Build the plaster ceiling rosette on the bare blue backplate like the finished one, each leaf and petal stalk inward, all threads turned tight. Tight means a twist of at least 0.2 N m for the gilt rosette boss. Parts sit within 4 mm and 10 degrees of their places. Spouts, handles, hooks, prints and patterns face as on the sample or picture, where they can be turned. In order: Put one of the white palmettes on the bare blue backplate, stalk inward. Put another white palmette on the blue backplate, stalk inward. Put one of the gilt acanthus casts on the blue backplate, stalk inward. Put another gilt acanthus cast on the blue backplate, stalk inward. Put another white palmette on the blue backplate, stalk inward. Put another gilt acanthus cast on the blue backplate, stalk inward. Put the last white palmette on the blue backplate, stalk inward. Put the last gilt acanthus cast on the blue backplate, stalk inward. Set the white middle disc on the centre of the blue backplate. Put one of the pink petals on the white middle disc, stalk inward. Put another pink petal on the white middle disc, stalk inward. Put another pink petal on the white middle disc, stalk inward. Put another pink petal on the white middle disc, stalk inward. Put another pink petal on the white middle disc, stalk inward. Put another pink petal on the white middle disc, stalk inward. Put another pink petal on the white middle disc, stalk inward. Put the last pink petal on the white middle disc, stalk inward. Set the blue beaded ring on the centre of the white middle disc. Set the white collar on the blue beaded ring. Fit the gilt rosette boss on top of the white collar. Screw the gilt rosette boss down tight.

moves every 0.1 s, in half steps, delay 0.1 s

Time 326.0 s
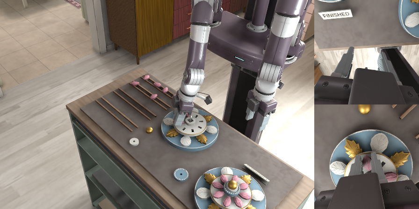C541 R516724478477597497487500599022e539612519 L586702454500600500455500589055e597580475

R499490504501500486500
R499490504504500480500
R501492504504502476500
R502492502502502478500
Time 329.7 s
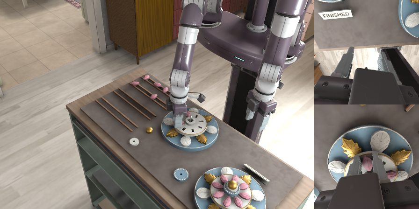C541 R517726478500600500488500599027e531614518 L586702454500600500455500589055e597580475

R487462524
R473464546500500500511
R459474568500502498500
R450486582500504498500
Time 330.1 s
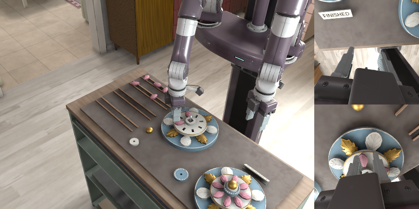C541 R514719482499600500488500599039e530607522 L586702454499600500455500589055e597580475

R444496591500504500500
R444502593
R444504593502504500500
R442506593502504500500
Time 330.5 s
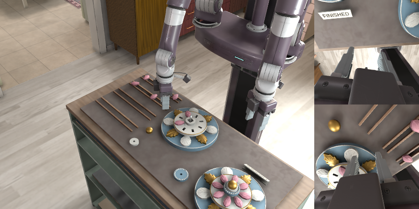C541 R503718500500600499490501599038e522601532 L586702454500600500455500589055e597580475

R444506591
R444504591500502500500
R444504593500504500500
R444506593502504500500
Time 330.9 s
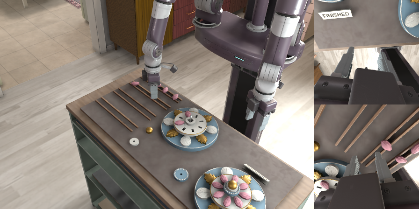C541 R490719519501600499492501600038e512600542 L586702454500600500455500589055e597580475

R442506591502504502500
R443506589502504502500
R445506589
R447508588502504500500
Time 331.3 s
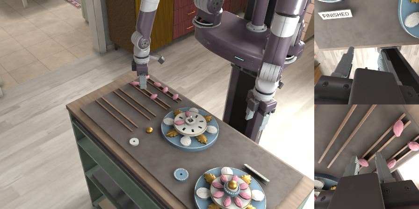C541 R478721538500600499495501600038e503600554 L586702454500600500455500589055e597580475

R453512579
R460516564
R474518542
R486516522502502502500
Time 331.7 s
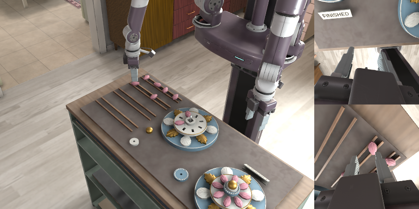C541 R468723554501600500497500600038e496603564 L586702455500600500455500589055e597580475

R496508509
hold
hold
hold
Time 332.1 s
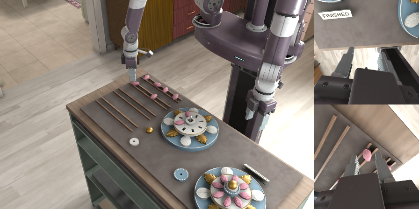C541 R466726557500600500498500600038e494605566 L586702454500600500455500589055e597580475

R500514502
R498528502
R500536502
R500534500
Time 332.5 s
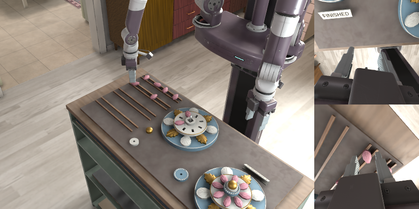C541 R466729557500600500498500600038e493608565 L586702454500600500455500589055e597580475

R502524500
R502514500
hold
hold
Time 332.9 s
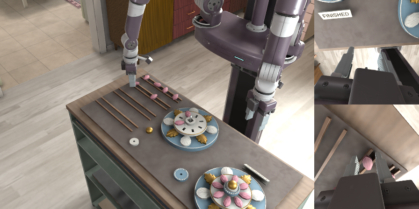C541 R466734557500600500498500600038e491612565 L586702454500600500455500589055e597580475

hold
R502498502498500500496
hold
R502498500500500500496
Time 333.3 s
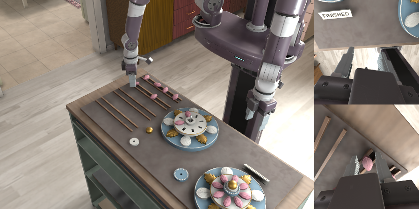C541 R466735557500600500498500600034e491613565 L586702454500600500455500589055e597580475

hold
R502500500500500500496
hold
R502498502500500500496
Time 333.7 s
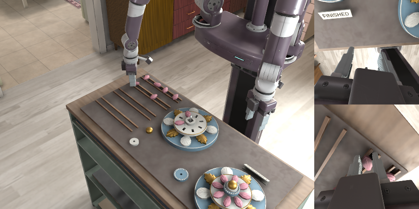C541 R466735557500600500498500600026e491613565 L586702454500600500455500589055e597580475

hold
R502498500500500500496
hold
R502488500500500500496
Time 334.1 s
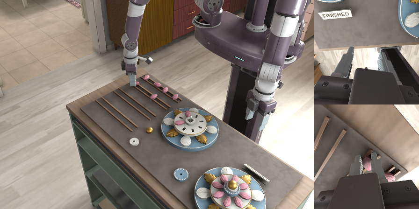C541 R466735557500600500498500600022e491613565 L586702454500600500455500589055e597580475

R502472500500500500505
R510456490500504500500
R526446472500510500500
R544450449500518500500
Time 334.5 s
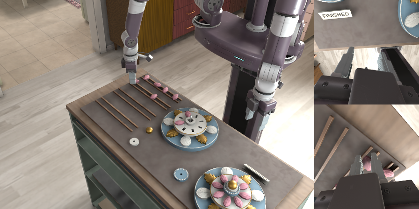C541 R466730556500600500499500600021e493608565 L586702455500600500455500589055e597580475

R558460429500522500500
R566472419500524500500
R569480415500524500500
R571486414498524498500
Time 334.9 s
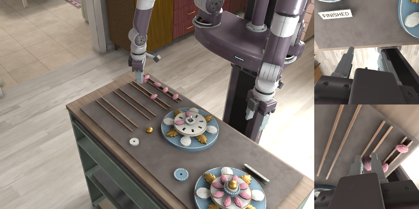C541 R477721543499600500514500599021e502600556 L586702454500600500455500589055e597580475

R569486415498524498500
R569486415498524500500
R569486413498524500500
R571486412498524500500
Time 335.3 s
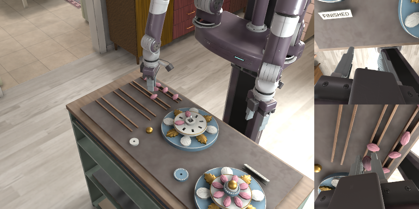C541 R491718524499600501531500595021e513597544 L586702454500600500455500589055e597580475

R569486413498524498500
R569486413498524498500
R569488413500526500500
R564492418500524500500
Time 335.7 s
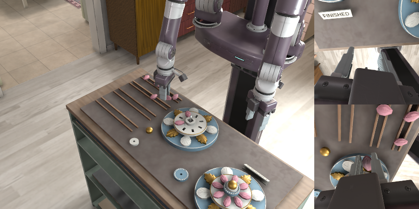C541 R506715506500600500547500588021e524597534 L586702454500600500455500589055e597580475

R556496429498520500500
R542502447498514500500
R528510469498510500500
R515510485
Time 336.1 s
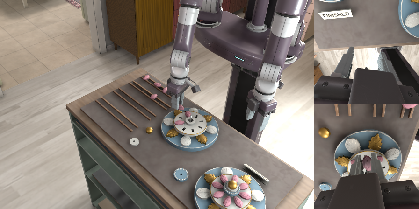C541 R518715491499600501560500580021e532600527 L586702454500600500455500589055e597580475

R505504495498502500500
hold
hold
R497518504
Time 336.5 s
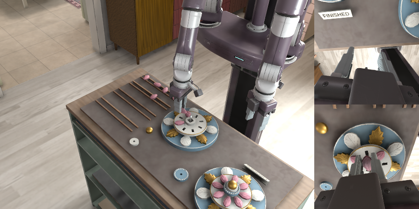C541 R520716488499600500562500579021e533601525 L586702454500600500455500589055e597580475

R496534501500498500500
R498536502
R500530502
R500522502
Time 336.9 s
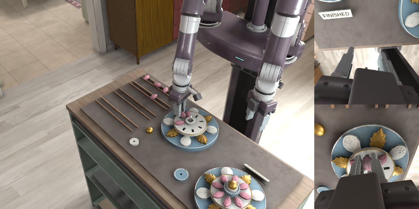C541 R519722488500600501561500579021e532606523 L586702454500600500455500589055e597580475

R500514502
R501512504
R502516502
R500512502
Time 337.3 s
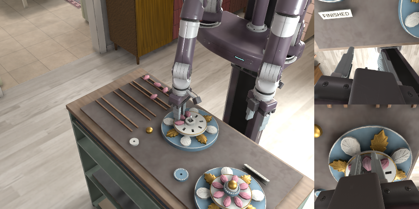C541 R519726488500600500561500579021e532609522 L586702454500600500455500589055e597580475

hold
R500510502500500500500
hold
hold
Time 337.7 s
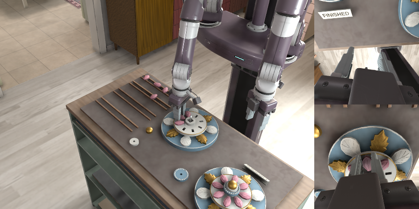C541 R519726488500600500561500579021e531609522 L586702455499600500455500589055e597580475

R502514502
R502516502
hold
hold
R502506502
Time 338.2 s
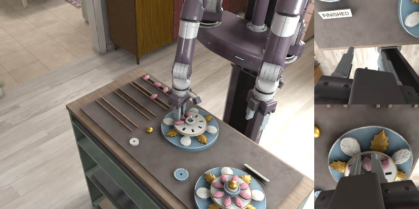C541 R519726488500600500561501579021e531609522 L586702455499600500455500589055e597580475

R502500502
R502498502
hold
hold
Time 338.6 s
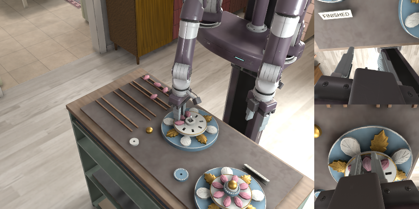C541 R519726488500600500561500579021e532609522 L586702454500600500455500589055e597580475

R502500502
R502504502
R502502502
R502500502500502500510
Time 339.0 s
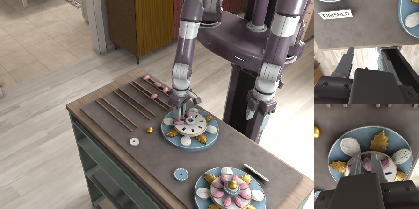C541 R519726488500600500561500579021e532609522 L586702454500600500455500589055e597580475

R502500502500502500506
hold
hold
R499496504
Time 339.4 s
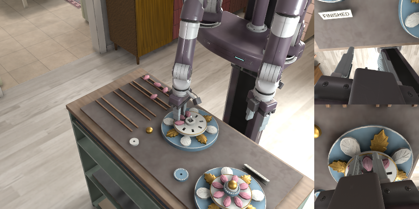C541 R519726488499600500562500579027e532609522 L586702454500600500455500589055e597580475

R499482504
R499470506
R494464523500498500500
R486464544500496500511
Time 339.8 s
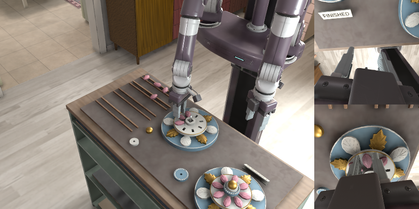C541 R519722489499600500561501579027e532606523 L586702454500600500455500589055e597580475

R479476571
R473490591500496498500
R469498600500496498500
R469502600500496500500
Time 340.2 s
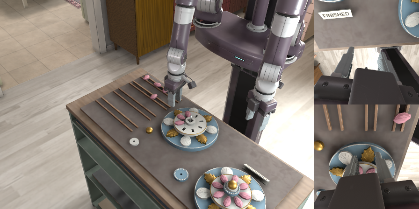C541 R514718504500600499559500581038e529599531 L586702454500600500455500589055e597580475

R469506600502496500500
R471508600502496500500
R471508600502496500500
R471508600500496500500
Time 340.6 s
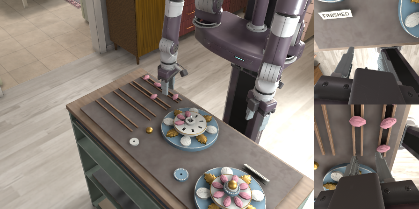C541 R507720525500600499557500582038e521596540 L586702454500600500455500589055e597580475

R469508598500496500500
R470512594502496500500
R475514581502496500500e466512549
R482516566e481516549 Le504502503
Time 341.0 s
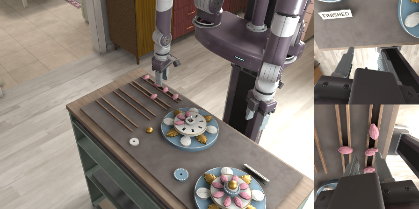C541 R501722545500600500554500584038e512596551 L586702454500600500455500589055e597580475

R488516544500498500500e493518537 Le500500500
R493514525e495516517
R498510512e497512507 Le500500498
hold
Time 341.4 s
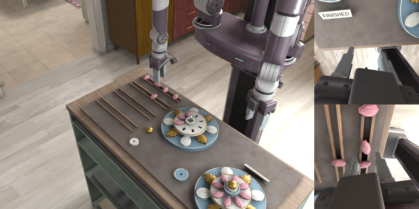C541 R499725553500600500553500585038e509599559 L586702455500600500455500589055e597580475

hold
hold
R500514500500496502500
R500528498e499530496 Le500500498
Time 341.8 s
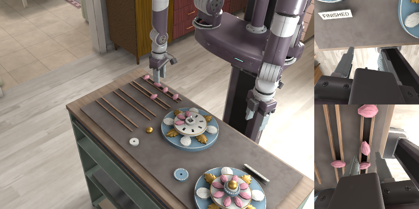C541 R498726553500600500553500585038e509600559 L586702454500600500455500589055e597580475

R502536498500496500500
R502532500500498500500
R502524502
R502514502
